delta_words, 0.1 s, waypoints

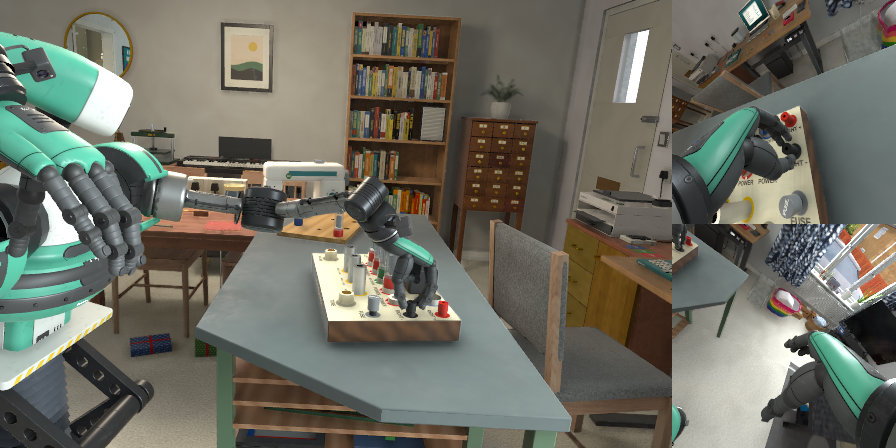R -236 147 442, 1 100 0, 99 -1 -15, 96, tips 15 -12 123, 21 106 124, 4 106 125, -13 107 122, -28 104 102. L 161 358 868, -1 100 -2, -92 -1 -40, 20, tips 15 -29 124, 24 -65 125, 6 -65 125, -10 -40 63, -22 -40 56. Base. Camera 433, 1 24 97, 100 -5 0

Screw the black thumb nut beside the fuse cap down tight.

R right 0 tipaway 0 L left 1 near 2 tipaway 1 ccw 37 tipleft 1 close 7t500497500i500504500m500504500r500500503l501501503 B501500500
